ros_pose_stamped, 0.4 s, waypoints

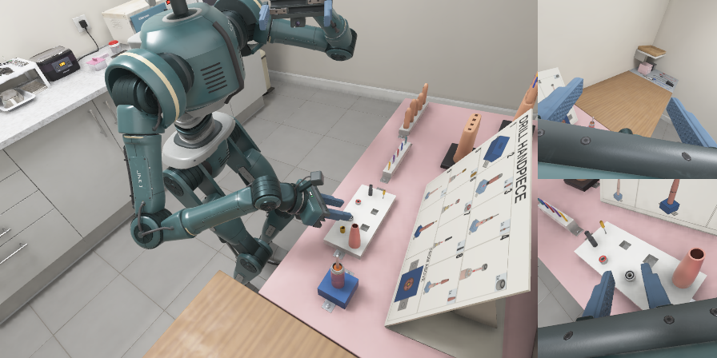R 485 -149 862, 62 53 -58, 65 -76 0, 36. L 371 -69 1273, 34 -94 -7, -94 -35 6, 110. Base. Camera 661 -654 1471, -44 60 -67, 87 46 -16
right_pose: {position: {x: 0.4852, y: -0.1485, z: 0.8619}, orientation: {x: -0.835, y: -0.307, z: -0.429, w: 0.157}}
right_gripper: {position: 0.0356}
left_pose: {position: {x: 0.3714, y: -0.0693, z: 1.2732}, orientation: {x: 0.613, y: -0.399, z: 0.546, w: 0.409}}
left_gripper: {position: 0.1100}
base: {forward: 0.0000, left: 0.0000, turn_left: 0.000}

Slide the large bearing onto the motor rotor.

right_pose: {position: {x: 0.4991, y: -0.1358, z: 0.8357}, orientation: {x: -0.835, y: -0.307, z: -0.429, w: 0.157}}
right_gripper: {position: 0.0296}
left_pose: {position: {x: 0.3716, y: -0.0692, z: 1.2731}, orientation: {x: 0.613, y: -0.399, z: 0.546, w: 0.409}}
base: {forward: -0.0001, left: 0.0001, turn_left: 0.000}
